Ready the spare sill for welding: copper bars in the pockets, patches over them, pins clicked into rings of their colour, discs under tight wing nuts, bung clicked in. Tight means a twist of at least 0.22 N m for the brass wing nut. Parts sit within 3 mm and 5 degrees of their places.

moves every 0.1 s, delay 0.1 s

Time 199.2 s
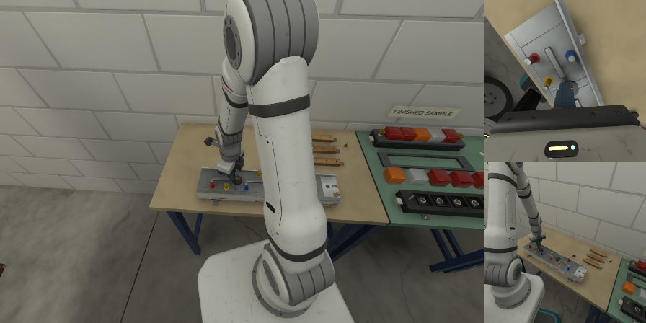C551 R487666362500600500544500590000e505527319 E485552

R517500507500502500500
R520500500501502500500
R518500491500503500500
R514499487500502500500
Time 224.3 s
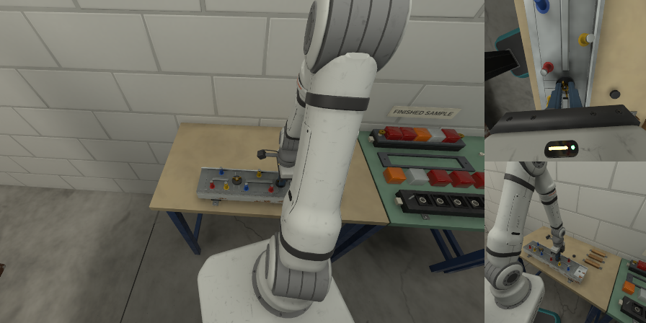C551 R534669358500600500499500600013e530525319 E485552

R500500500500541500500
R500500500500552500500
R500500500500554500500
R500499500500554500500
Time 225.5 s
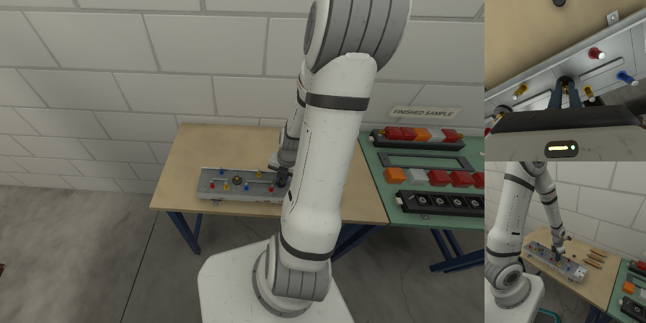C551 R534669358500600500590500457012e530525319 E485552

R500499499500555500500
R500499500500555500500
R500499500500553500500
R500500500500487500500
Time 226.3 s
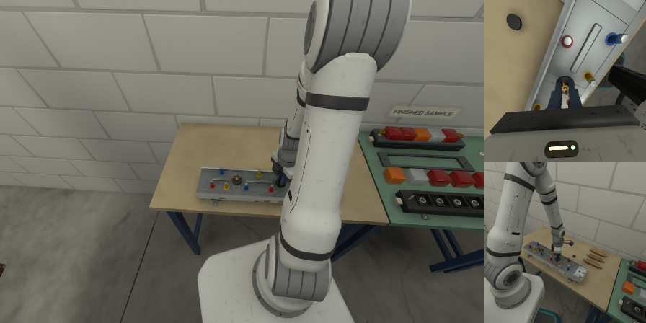C551 R534669358500600500546500411013e530525319 E485552

R500500500500500500510
R500500500500500500508
hold
hold
hold
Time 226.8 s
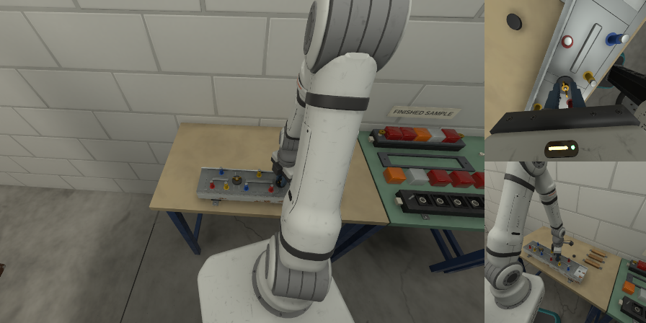C551 R534669358500600500546500411021e530525319 E485552

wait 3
R500490500
R500481500500500500521
R502477504
R505481510
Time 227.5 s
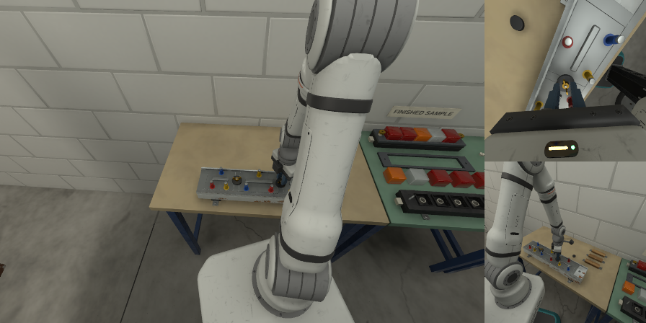C552 R534665358500600500546500411021e529523315 E485552

R512491524500501500500
R517500535500502500500
R521508544500502500500
R523513547
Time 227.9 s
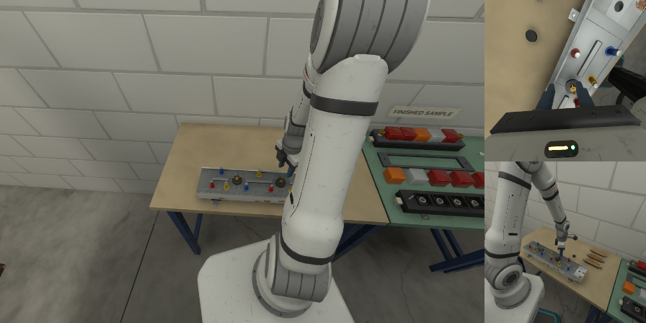C551 R538660365500600500545500411042e531523316 E485552

R523522545
R520529541500500500500
R517531535
R513528528
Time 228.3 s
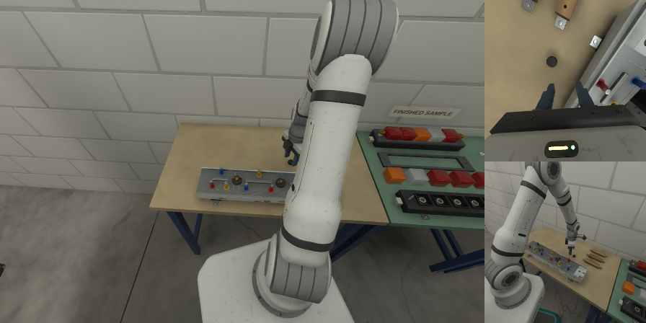C551 R547667383500600500544500410042e537534332 E485552

R509522518
R505516511
R503508505
hold
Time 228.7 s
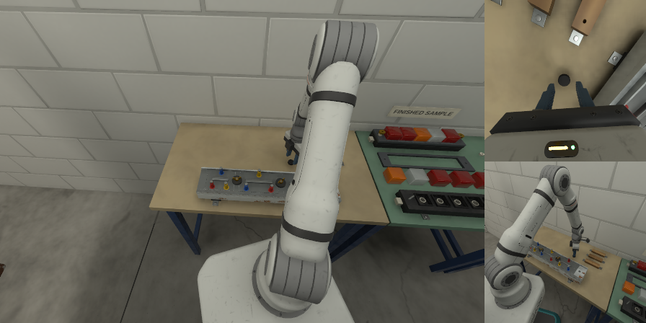C552 R552679393500600500544500410042e540543342 E485552

hold
hold
hold
hold
hold
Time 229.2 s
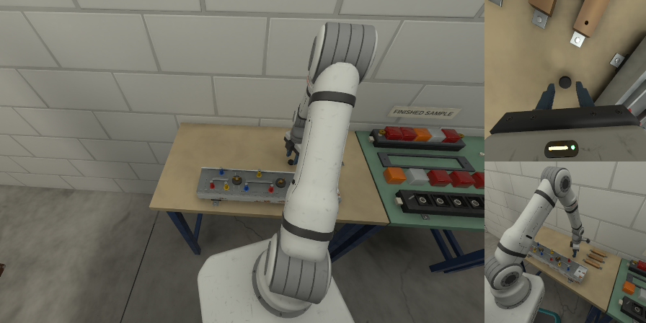C551 R552679394500600500544500410042e540543342 E485552

R499506500
R499511500
R500512500
R501509500
R500506500
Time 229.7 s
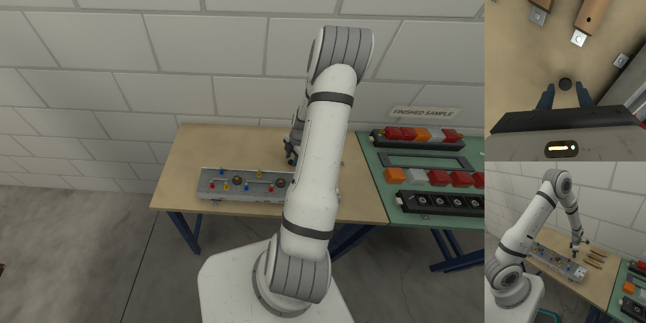C552 R552683394500600500544500410042e541546344 E485552

R500504500
R500502500
hold
R500500500500500500460
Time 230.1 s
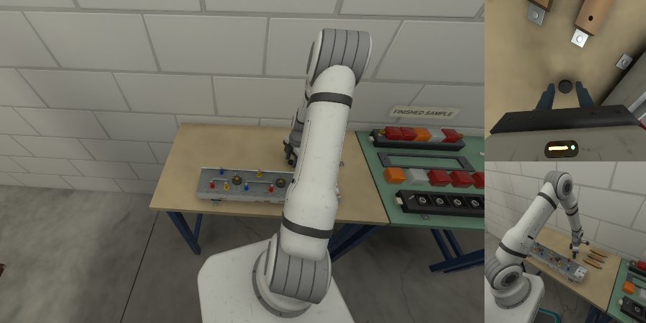C552 R552685394500600500544500410042e541547345 E485552

R500500500500500500460
R500500500500500500460
hold
R500499500
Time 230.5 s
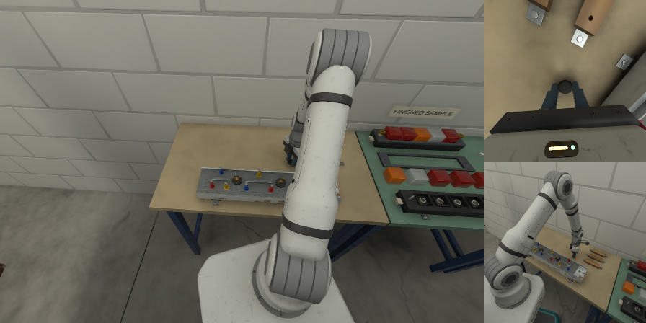C551 R552685394500600500544500410027e541547346 E485552

hold
hold
hold
R501491499
R503481496500501500500
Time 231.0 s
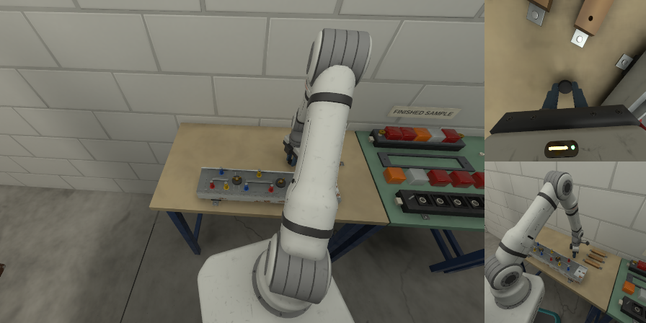C552 R552685394500600500544500410026e541547345 E485552

R510473487500504500500
R517470477500506500500
R524469469500508500500
R528469464500510500500
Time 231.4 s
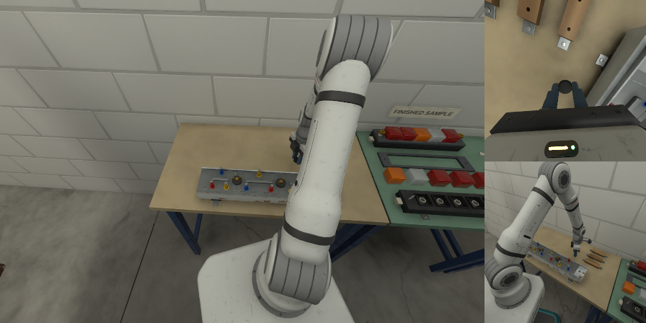C552 R556675389500600500540500408026e542539338 E485552

R531472461499511500500
R532475460499511500500
R533485459499511500500
R533495458499511499500
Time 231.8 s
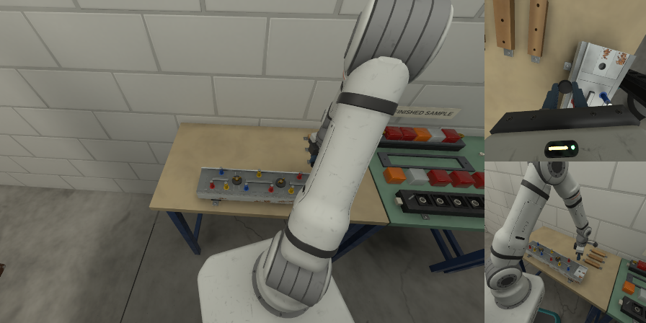C551 R570662371499600500524501403026e546529322 E485552

R530506462499511499500
R524512469500510500500
R516514479500506500500
R510513488
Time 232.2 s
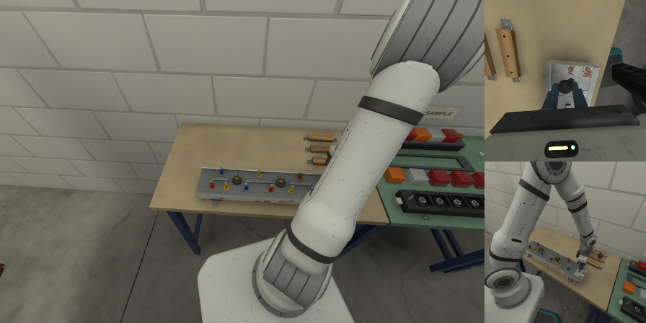C551 R581665357499600500509500400026e552527315 E485552

R504508495
hold
hold
hold
hold
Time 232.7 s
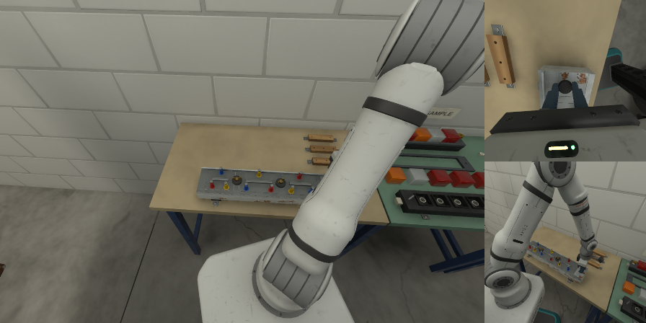C551 R583668355500600500509500400026e555529316 E485552

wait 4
R494501499
R488503498
R490505499
R496506500
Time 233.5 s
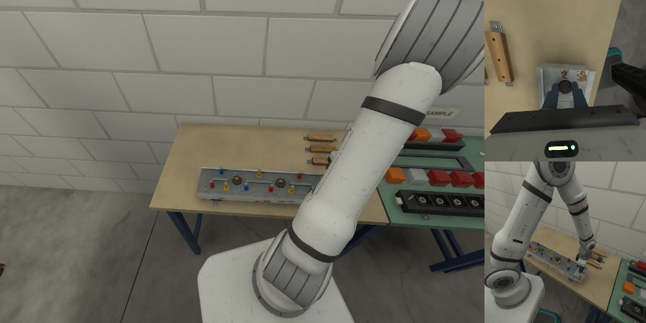C551 R581668354500600500509500400026e554529316 E485552

R500506500
R500506500
R500507500
R500509500
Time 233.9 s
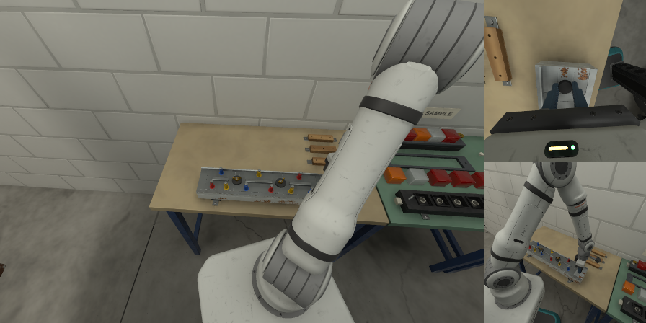C551 R580670354500600500509500400026e555529318 E485552

R500512500
R500514500
R500513500
R500510500
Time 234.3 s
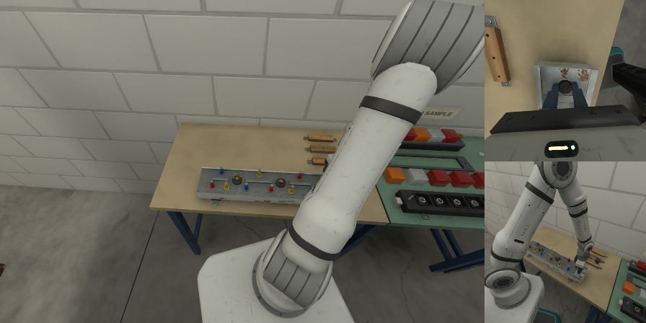C551 R580672355500600500509500400026e556530319 E485552

R500505500
R500499500
R500498500
hold
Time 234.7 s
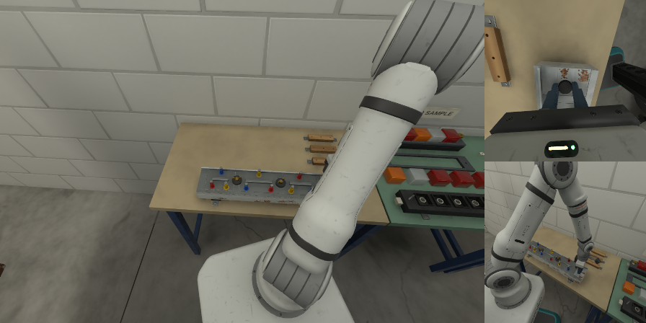C552 R580672354500600500509500400026e555530318 E485552

hold
R500500500
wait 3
R500500500500500500510
R500500500500500500509
hold
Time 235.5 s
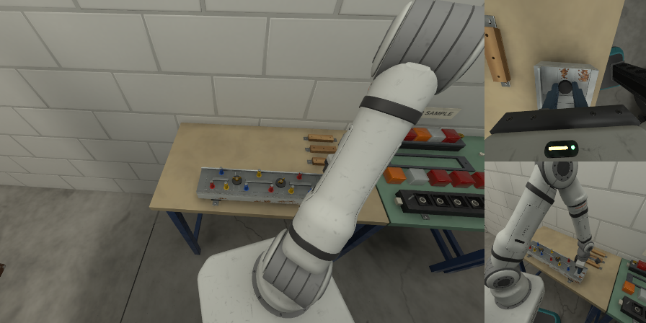C551 R580672354500600500509500400026e555530319 E485552

hold
hold
hold
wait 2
R500490499
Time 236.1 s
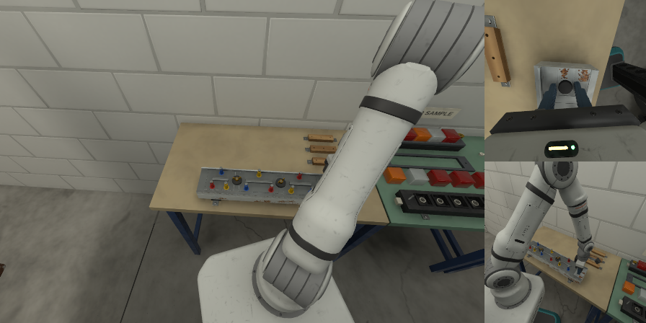C551 R580672354500600500509500400035e555530319 E485552

R500479499500500500525
R499465499
R498457498
R495452493
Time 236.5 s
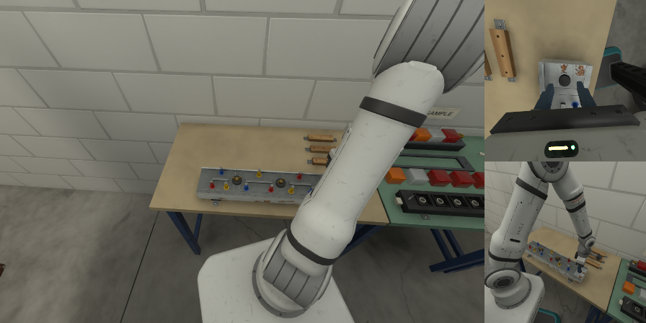C551 R580661354500600500509500400050e552526313 E485552

R492452488
R490458486
R491465487
R494475491
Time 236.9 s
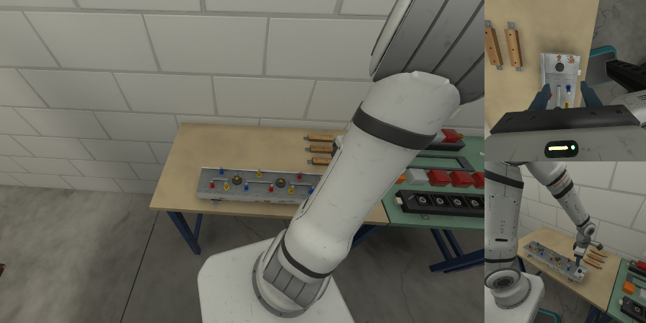C551 R576643350500600501509501400060e541518297 E485552

R496484494
R498492497
hold
hold
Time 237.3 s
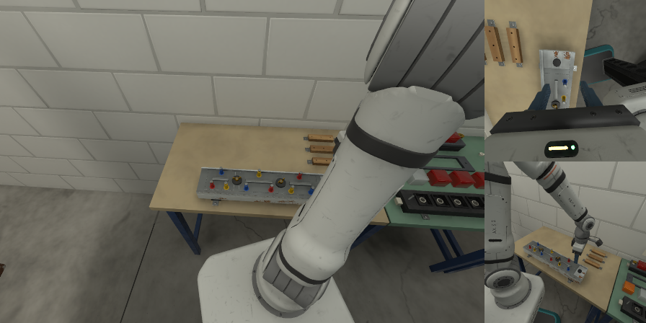C551 R575636347500600500509500400060e536516290 E485552

hold
hold
hold
hold
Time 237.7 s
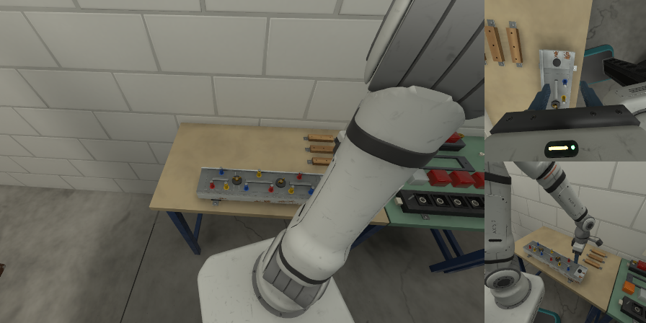C551 R575637347500600500509500400060e536516290 E485552

hold
hold
hold
hold
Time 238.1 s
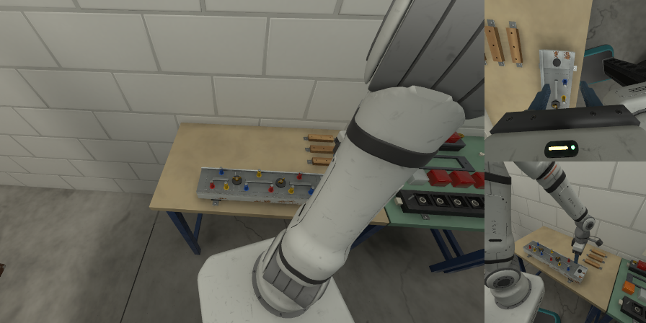C551 R575637347500600500509500400060e536516290 E485552

done
